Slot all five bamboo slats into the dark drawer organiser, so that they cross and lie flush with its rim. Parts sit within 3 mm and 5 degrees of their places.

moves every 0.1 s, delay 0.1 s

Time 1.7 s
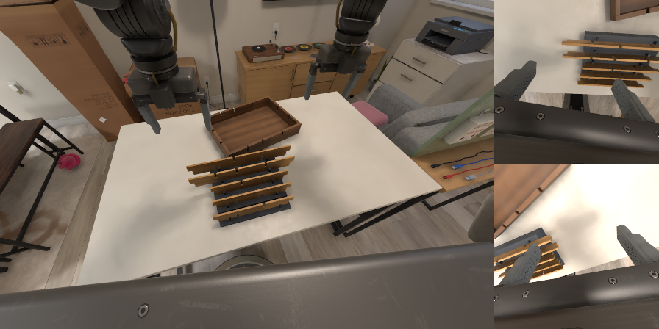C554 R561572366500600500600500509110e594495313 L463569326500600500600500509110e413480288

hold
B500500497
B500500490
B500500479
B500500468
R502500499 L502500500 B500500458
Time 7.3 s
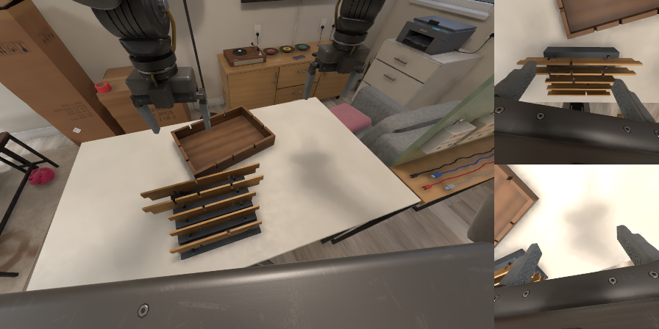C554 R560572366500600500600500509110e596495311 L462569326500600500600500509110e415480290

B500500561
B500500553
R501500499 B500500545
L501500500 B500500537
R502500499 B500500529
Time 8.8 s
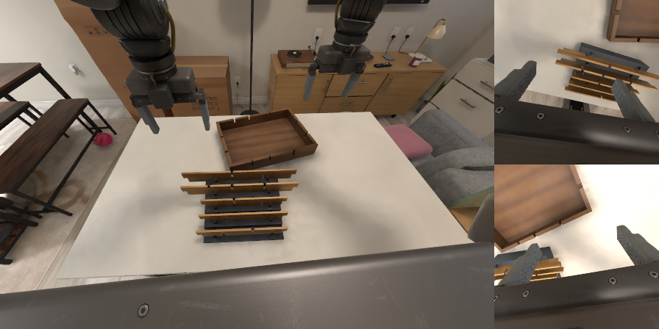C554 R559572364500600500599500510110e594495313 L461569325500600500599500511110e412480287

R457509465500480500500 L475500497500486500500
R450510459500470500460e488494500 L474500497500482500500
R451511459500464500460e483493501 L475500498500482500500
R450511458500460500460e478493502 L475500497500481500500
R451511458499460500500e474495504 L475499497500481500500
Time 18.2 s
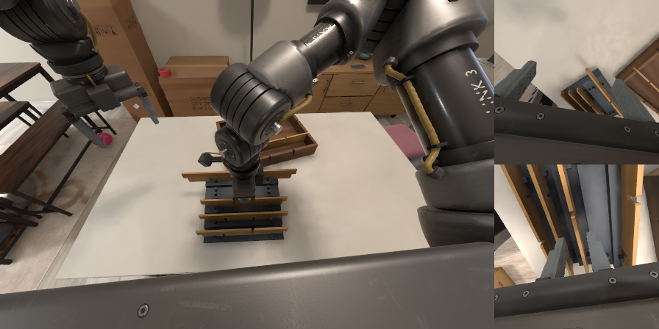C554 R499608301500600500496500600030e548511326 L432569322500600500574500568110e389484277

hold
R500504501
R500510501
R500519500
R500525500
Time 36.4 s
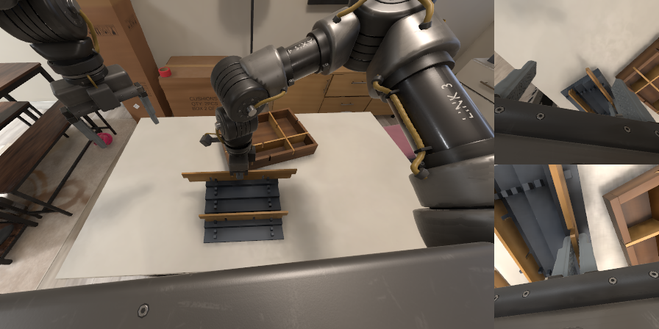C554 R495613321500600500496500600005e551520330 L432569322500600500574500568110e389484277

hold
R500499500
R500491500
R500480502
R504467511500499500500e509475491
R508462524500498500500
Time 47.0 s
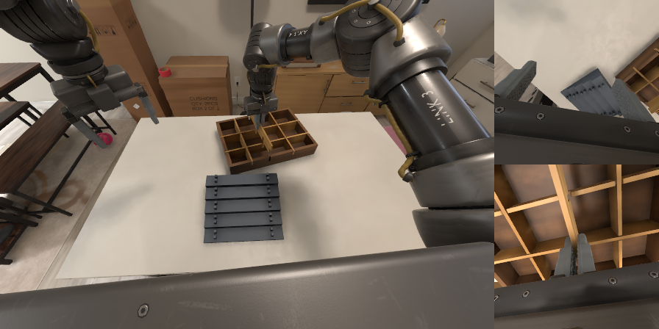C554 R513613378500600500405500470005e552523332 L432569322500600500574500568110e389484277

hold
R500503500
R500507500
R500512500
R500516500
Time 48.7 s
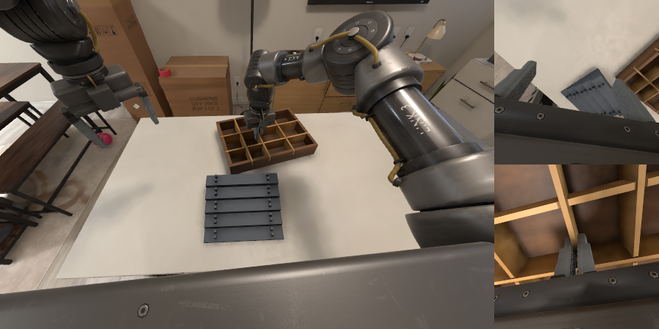C554 R513627378500600500405500470005e552533334 L432569323500600500574500568110e389484278

R500493500
R500483500
R500469499
R500457499
R500449500
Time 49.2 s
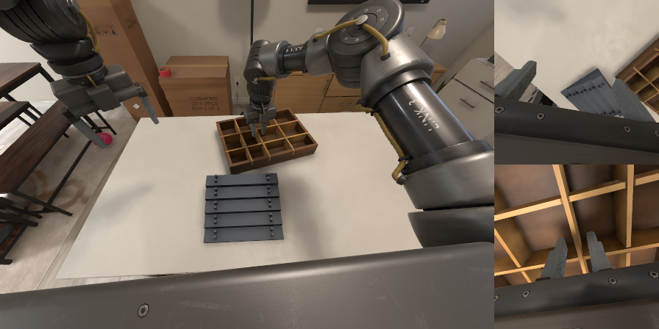C554 R513617378500600500405500470030e552526333 L432569322500600500574500568110e389484277

R500448500
R499451500
R499458500500500500500
R500470499
R500480499
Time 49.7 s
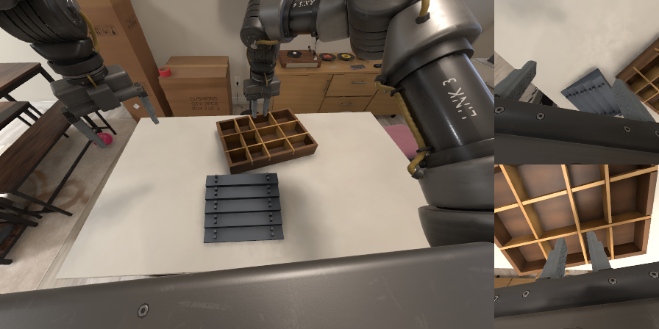C554 R512595378500600501405500470030e551513328 L432569323500600500574500568110e389484277

R500490500
hold
hold
hold
hold
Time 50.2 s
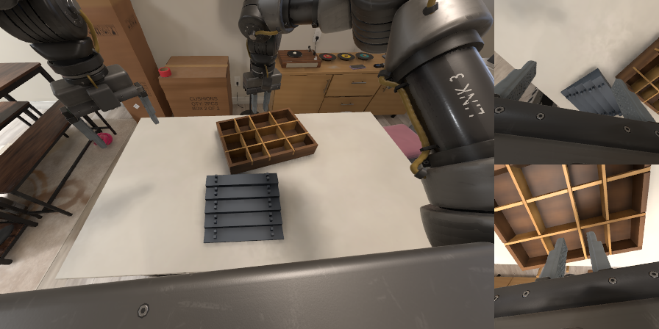C554 R512593378500600500405500470030e550512327 L432569322500600500574500568110e389484277

hold
hold
hold
hold
hold
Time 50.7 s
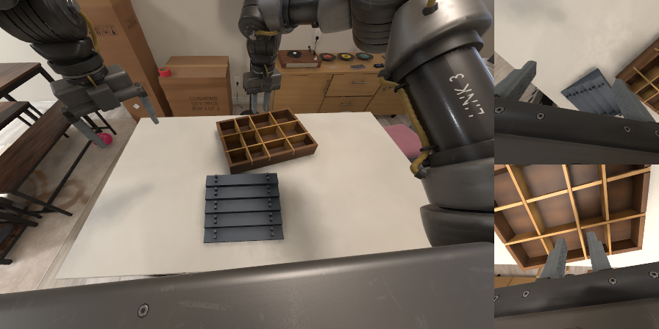C554 R512593378500600500405500470030e550512327 L432569322500600500574500568110e389484277

done
